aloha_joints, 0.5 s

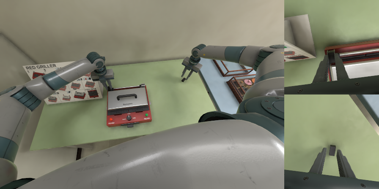R joints 58 64 -88 81 -100 61 -100, 550 -547 48, 0 0 -100, -88 -48 0, 34. L joints 62 21 -82 89 64 -87 56, 603 68 108, 0 0 -100, -19 -98 0, 19. Torso joints 931. Base. Camera 119 -23 779, 46 -15 -87, -32 -95 0
[1.090, 0.375, -1.432, 1.555, 1.119, -1.512, 0.972, 0.15, 1.021, 1.117, -1.539, 1.406, -1.748, 1.070, -1.745, 0.26, 0.931, 0.000, 0.000, 0.000]

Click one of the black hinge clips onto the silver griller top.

[1.089, 0.375, -1.431, 1.555, 1.122, -1.512, 0.971, 0.26, 1.000, 1.108, -1.542, 1.392, -1.751, 1.047, -1.739, 0.26, 0.931, 0.000, 0.000, 0.000]
